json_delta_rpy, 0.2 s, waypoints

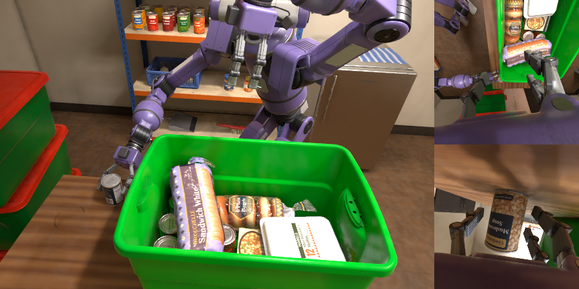R 758 -47 49, 77 49 -40, -53 85 0, 98. L 474 264 541, 17 -8 -98, 51 86 2, 84. Camera 980 761 849, -53 -59 -61, -76 65 3

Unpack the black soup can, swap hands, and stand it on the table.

{"right": {"position": {"x": -0.4, "y": -0.3, "z": -1.1}, "grip": 0.77}, "left": {"position": {"x": 0.2, "y": 0.0, "z": -0.3}}}
